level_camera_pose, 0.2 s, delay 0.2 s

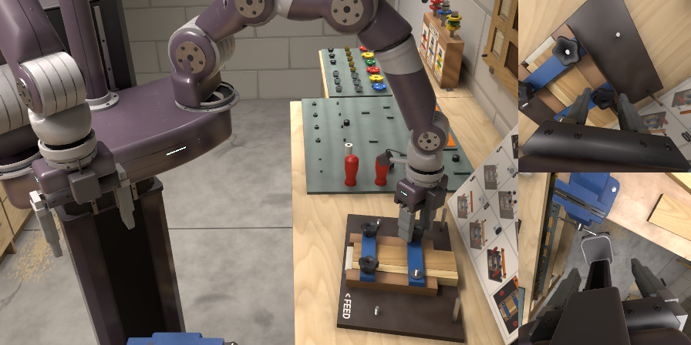R -257 468 591, 0 100 0, -84 0 -55, 94. L 287 698 852, 0 100 0, 83 0 55, 49. Base. Camera 1630, -2 54 84, 100 4 0
R436617398500600500416500445094 L572675463500600500583500555049 B500500500

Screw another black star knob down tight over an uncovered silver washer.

L572675463500600501507499600049
